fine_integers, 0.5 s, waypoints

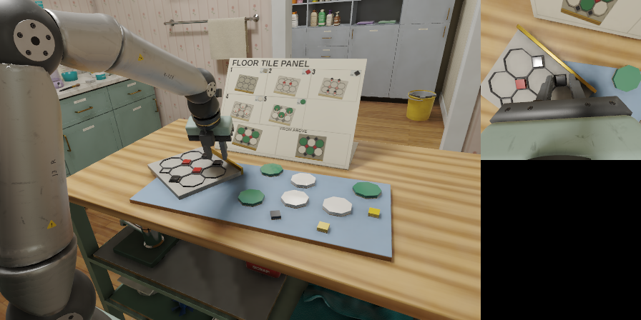R 530 -1 54, 34 10 -93, 29 -96 0, 32. Camera -94 -420 411, 78 43 -45, 46 -89 -7
53011,-76,5386,-30045,-4449,-5549,3212

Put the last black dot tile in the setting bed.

49948,-4921,7744,-30802,-75,-5630,3212
